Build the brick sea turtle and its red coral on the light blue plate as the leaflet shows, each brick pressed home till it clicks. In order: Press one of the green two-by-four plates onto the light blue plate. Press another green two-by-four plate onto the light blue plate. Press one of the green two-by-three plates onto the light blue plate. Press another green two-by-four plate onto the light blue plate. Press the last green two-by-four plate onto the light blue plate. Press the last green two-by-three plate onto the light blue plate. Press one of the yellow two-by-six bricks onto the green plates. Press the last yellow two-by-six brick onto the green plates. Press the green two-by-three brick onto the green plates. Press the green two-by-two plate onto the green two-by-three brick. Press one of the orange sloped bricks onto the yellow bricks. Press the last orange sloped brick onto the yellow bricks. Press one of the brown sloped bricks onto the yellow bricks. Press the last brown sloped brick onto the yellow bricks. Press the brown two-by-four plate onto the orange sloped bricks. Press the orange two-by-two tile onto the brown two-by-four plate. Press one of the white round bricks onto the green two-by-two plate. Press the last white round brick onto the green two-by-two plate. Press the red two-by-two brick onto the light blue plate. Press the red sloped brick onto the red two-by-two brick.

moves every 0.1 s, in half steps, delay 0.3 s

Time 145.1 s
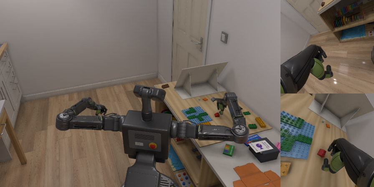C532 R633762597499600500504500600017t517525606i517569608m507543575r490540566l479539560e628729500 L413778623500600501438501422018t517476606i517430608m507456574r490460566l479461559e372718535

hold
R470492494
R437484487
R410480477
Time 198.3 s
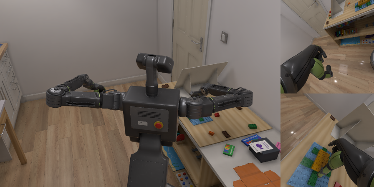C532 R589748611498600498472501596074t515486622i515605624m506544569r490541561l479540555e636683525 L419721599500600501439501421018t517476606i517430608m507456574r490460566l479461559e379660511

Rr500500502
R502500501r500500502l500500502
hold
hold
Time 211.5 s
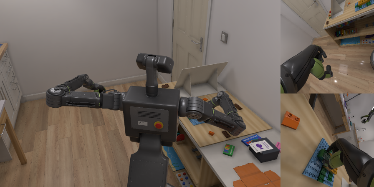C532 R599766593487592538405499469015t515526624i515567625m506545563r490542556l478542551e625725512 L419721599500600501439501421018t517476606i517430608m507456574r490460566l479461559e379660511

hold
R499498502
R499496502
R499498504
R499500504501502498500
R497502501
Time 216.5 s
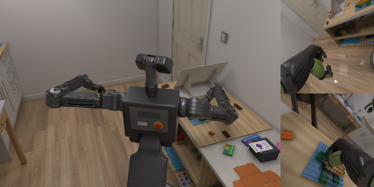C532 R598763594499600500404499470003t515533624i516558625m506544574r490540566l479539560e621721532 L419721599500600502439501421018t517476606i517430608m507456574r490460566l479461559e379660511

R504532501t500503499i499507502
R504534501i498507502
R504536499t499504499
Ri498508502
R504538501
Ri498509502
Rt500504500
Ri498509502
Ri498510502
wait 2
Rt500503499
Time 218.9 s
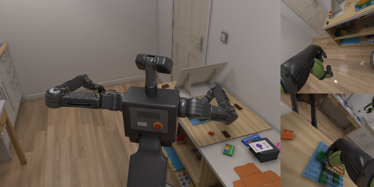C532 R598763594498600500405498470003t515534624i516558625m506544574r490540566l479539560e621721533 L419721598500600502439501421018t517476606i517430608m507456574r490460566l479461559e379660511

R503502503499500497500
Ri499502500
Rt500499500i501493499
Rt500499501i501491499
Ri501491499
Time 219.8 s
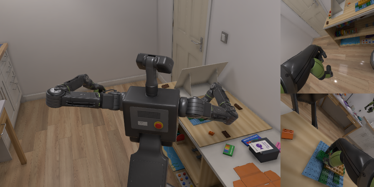C532 R598763594499600500405499470005t515533625i515563627m506544574r490540566l479539560e621721532 L419721599500600501439501421018t517476606i517430608m507456574r490460566l479461559e379661511

Rm500500497r500500497
Rm500500497r500500497l501501498
Rm500500497
Rm500500497r500501498l500501498
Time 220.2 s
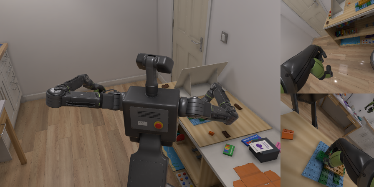C532 R598763594499600500405499470003t514534624i516560626m506544570r490540562l479539556e621721532 L419721599500600501439501421018t517476606i517430608m507456574r490460566l479461559e379661511

hold
Rm500500498r499501498l500500499
Rl500500499
hold
Rm500500499r500501499l500500499
Rm500500498r500501499
Rl500501499
Rt502505499i501493498r500500499
R503498499t502504499i501495498
R503490499t502503500i501495499m500500501l501499500e507490498
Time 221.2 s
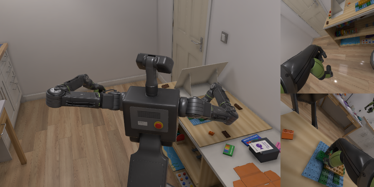C532 R598763594499600500405499470003t514534624i516560626m506544565r490542559l478541553e621721532 L419721599500600501439501421018t517476606i517430608m507456574r490460566l479461559e379661511

R505486491501502498500t501502500i501496499m500500502r500500501l501499501e517480489
R508488477t500499501i500503501m500500506r500499505l501498504e520482477
R507496479501500498500i499504501l500499504
R504504489m500500503r500499503
Rm500500502r500500502l500500502
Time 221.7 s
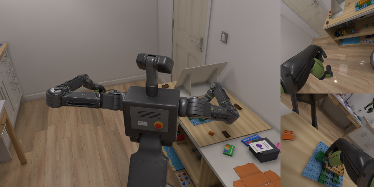C532 R599761593500600500404500471000t516536624i517556625m507544566r490542559l479540553e624718530 L419721599500600501439501421018t517476606i517430608m507456574r490460566l479461559e379660511

Rm500500502r500500502
Rr500500502l500500502
Rm500500502r500500502
R499500502
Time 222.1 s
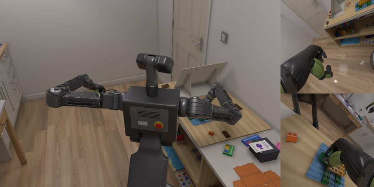C532 R599762591501600500404501471003t515534625i516560626m507544571r490541563l478539557e625718528 L419721599500600501438501421018t517476606i517430608m507456574r490460566l479461559e379660511

R501502504499500502500m500500502r500499501l501500501
hold
hold
hold
R499502497
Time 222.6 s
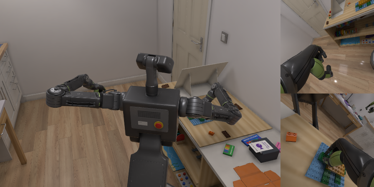C532 R599762591500600500404500471003t515534625i516560626m507544574r490540566l479539559e624719529 L419721599500600501439501421018t517476606i517430608m507456574r490460566l479461559e379660511

R499514497
R501522498
R502526501
R501532498t499500500
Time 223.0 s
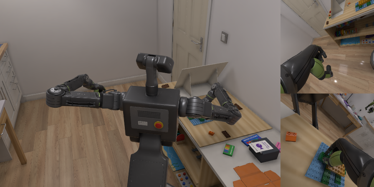C532 R599763591500600500404500471003t515534625i516560626m507544575r490540566l479539560e624719529 L419721599500600501439501421018t517476606i517430608m507456574r490460566l479461559e379660511

R503532499
R504534499i499503501
R504536499t499504499i499505502
hold
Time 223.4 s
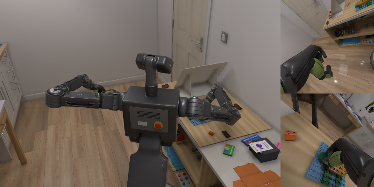C532 R599764591499600501404499471004t515531625i516556624m507544575r490540566l479539560e624719529 L419721599500600502439501421018t517476606i517430608m507456574r490460566l479461559e379660511

R505536498t500505499
Rt500506498i499507502
hold
Rt500507498i499508502
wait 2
R503504497t500508499
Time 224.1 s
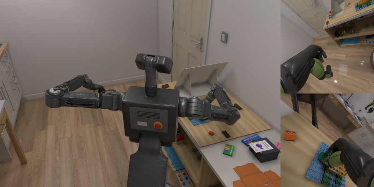C532 R599764591498600501404499471004t515531624i516557624m507544575r490540566l479539560e624720529 L419721599500600502438501421018t517476606i517430608m507456574r490460566l479461559e379660511

R503474499t500508498i499507503
R502470501i499507503
Rt500499500i499500500
R499496497t500495501i500497499
Ri501495499
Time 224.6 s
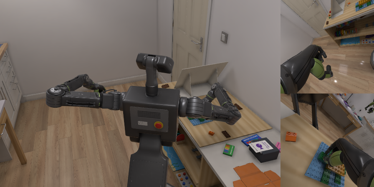C532 R600761591500600500404499471000t515539623i515564627m507544575r490540566l479539560e624718529 L420721599500600501438501421018t517476606i517430608m507456574r490460566l479461559e379660511

R501496498t500491501i500503499
R502484501t500489501i500508500
R502466501
R501438498e518464504
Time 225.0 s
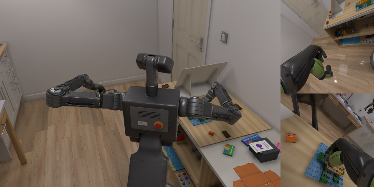C532 R599760591500600500404500471004t515534624i516561626m507544575r490540566l479539560e624718529 L419721599500600501439501421018t517476606i517430608m507456574r490460566l479461559e379660511

R500414494500498500500e527444501
R497398484500496500500e528436497
R493394470500492500500e527436488
R490402448499488502500e528444474
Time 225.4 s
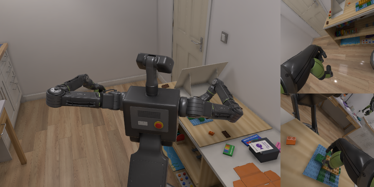C532 R599748591500600500405500470017t515525625i515569626m507544575r490540566l479539560e628711530 L419721599500600501438501421018t517476606i517430608m507456574r490460566l479461559e379660511

R489418427499484502500e530446455
R487444404499480502500e528458438
R482468392499478502500e524468426
R480488385499478502500
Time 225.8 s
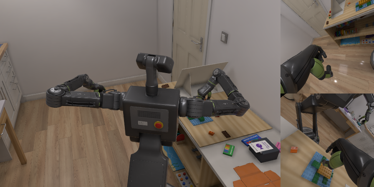C532 R597728580500600500407500462017t515524625i515569626m507544575r490540566l479539560e634699524 L419721599500600501438501421018t517476606i517430608m507456574r490460566l479461559e379661511

R480496385499478502500
R482500388498480499500
R483502397498484499500
R488512420499488502500
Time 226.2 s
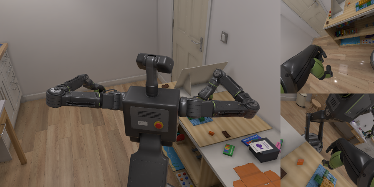C532 R593723556500600500415500448017t515524625i515569626m507544575r490540566l479539560e638692506 L419721599500600501439501421018t517476606i517430608m507456574r490460566l479461559e379660511

R490520448499492502500
R496516475
hold
hold
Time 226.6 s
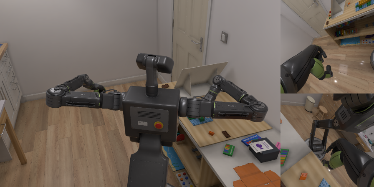C532 R590726539500600500420500440017t515524625i515569626m507544575r490540566l479539560e638684491 L419721599500600501439501421018t517476606i517430608m507456574r490460566l479461559e379660511

hold
hold
hold
B501501500
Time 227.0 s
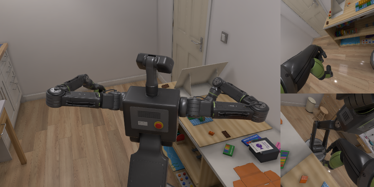C532 R590727538500600500420500440017t515524625i515569626m507544575r490540566l479539560e638683490 L419721599500600501439501421018t517476606i517430608m507456574r490460566l479461559e379660511

B504503500
R501500503500498500500 B510507500
B515511500
B520514499
B525517499
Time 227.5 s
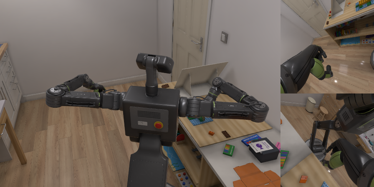C532 R590727539500600500420500440017t515524625i515569626m507544575r490540566l479539560e637683492 L419720600500600502439501421018t517476606i517430608m507456574r490460566l479461559e378660513

B530521500
B534524500
B539527499
B543530499
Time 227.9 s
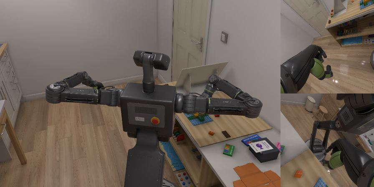C532 R585727551500600500421500439017t515524625i515569626m507544575r490540566l479539560e633684504 L414721613500600502438501421018t517476606i517430608m507456574r490460566l479461559e374660525

B546532499
B549534499
B551536499
B554538499
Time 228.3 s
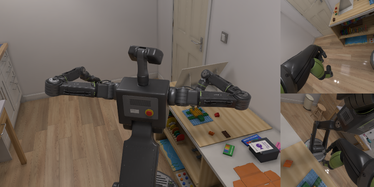C532 R578727572500600500420500440017t515524625i515569626m507544575r490540566l479539560e625684524 L407721634500600502438501421018t517476606i517430608m507456574r490460566l479461559e366660546

B556539499
B558541499
B560542499
B561543499
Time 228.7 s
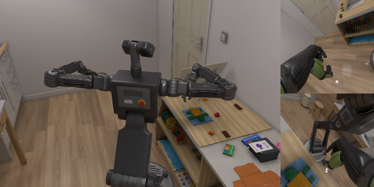C532 R568727598500600500420500440017t515524625i515569626m507544575r490540566l479539560e615683550 L397721660500600502438501422018t517476606i517430608m507456574r490460566l479461559e356660572

B561543499
B561543499
B561542499
B559541499
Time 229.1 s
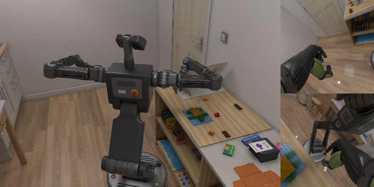C532 R557727628500600500420500440017t515524625i515569626m507544575r490540566l479539560e604683579 L386721690500600501438501422018t517476606i517430608m507456574r490460566l479461559e345660602

B558541499
B557540499
B554538499
B552536499
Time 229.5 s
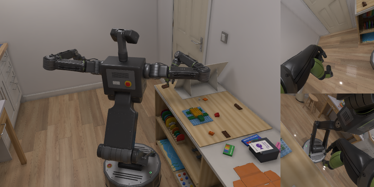C532 R546727657500600500420500440017t515524625i515569626m507544575r490540566l479539560e593683608 L376721720500600501437501422018t517476606i517430608m507456574r490460566l479461559e334660632

B549534499
B545531499
B541529499
B537526499
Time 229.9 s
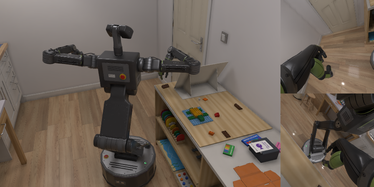C532 R536727683500600500420500441017t515524625i515569626m507544575r490540566l479539560e584683634 L367721746500600501437501422018t517476606i517430608m507456574r490460566l479461559e325660658

B533523499
B529520500
B524517500
B519514500
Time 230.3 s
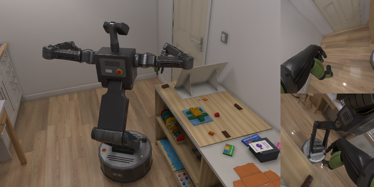C532 R530727701500600500419500441017t515524625i515569626m507544575r490540566l479539560e577684652 L360721765500600501437501422018t517476606i517430608m507456574r490460566l479461559e318660678

B514510499
B509506500
hold
hold
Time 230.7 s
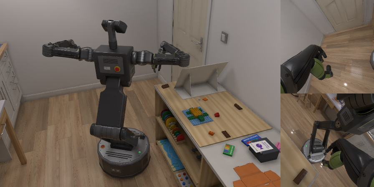C532 R526727711500600500419500441017t515524625i515569626m507544575r490540566l479539560e574684662 L356721776500600501437501422018t517476606i517430608m507456574r490460566l479461559e315660688

hold
hold
hold
hold
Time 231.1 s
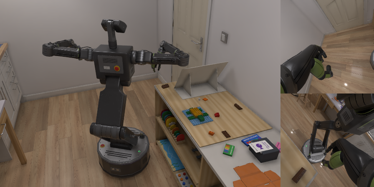C532 R526727712500600500419500441017t515524625i515569626m507544575r490540566l479539560e573683663 L357721776500600501437501422018t517476606i517430608m507456574r490460566l479461559e314660689

B500500498
B500500491
B499499479
B499499467
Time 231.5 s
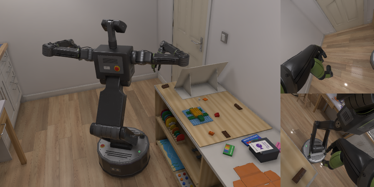C532 R526727712500600500419500441017t515524625i515569626m507544575r490540566l479539560e573683663 L356721776500600501437501422018t517476606i517430608m507456574r490460566l479461559e314660689

B499498456
B499498447
B498498438
B497498431
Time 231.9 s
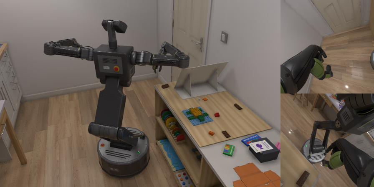C532 R529727703500600500414500448017t515524625i515569626m507544575r490540566l479539560e571684651 L366721783500600502430501428018t517476606i517430608m507456574r490460566l479461559e316660699

B497497426
B498497423
B498497421
B498498422
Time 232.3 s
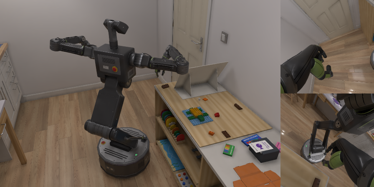C532 R532727684500600500406500466017t515524625i515569626m507544575r490540566l479539560e563683624 L388721794500600501417501444018t517476606i517430608m507456574r490460566l479461559e323660722

B497498424
B498498427
B498497432
B498498440
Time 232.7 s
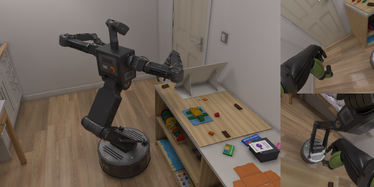C532 R531727661500600500401500489017t515524625i515569626m507544575r490540566l479539560e548683595 L417721802500600501407501464018t517476606i517430608m507456574r490460566l479461559e336660747

B498498449
B499499458
B499499469
B500499481
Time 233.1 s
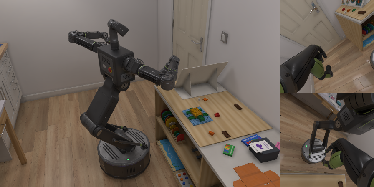C532 R527727643500600500400500508017t515524625i515569626m507544575r490540566l479539560e531683576 L440721803501600501402501482018t517476606i517430608m507456574r490460566l479461559e351660764

B500499492
hold
hold
hold
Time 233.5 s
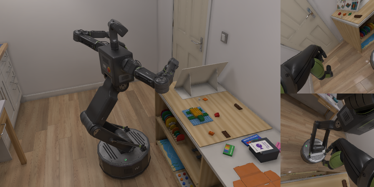C532 R524727637500600500401500514017t515524625i515569626m507544575r490540566l479539560e524683569 L448721802501600501401501489018t517476606i517430608m507456574r490460566l479461559e357660769

hold
hold
hold
Rt500496501i499505501
Rt500485502i499517502
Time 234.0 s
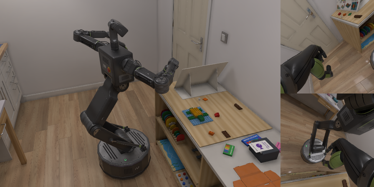C532 R524727637500600500401500514018t515524625i515570626m507544575r490540566l479539560e524683570 L448721802501600501401501488018t517476606i517430608m507456574r490460566l479461559e357660769

Rt500473501i499527500
Rt501469498i501529497
Rt501477496i501520496
hold
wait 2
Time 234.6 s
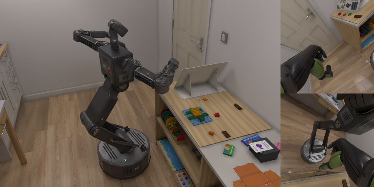C532 R524727637500600500401500514062t515495625i515600626m507544575r490540566l479539560e524683570 L448721802501600501401501488018t517476606i517430608m507456574r490460566l479461559e357660769

R519492530502514501500t500510501i500495501
R540484562503528499500t500516500i500489501
R556488589504542499500t500516497i500484498
R564496603504554499500t500513492i500486494
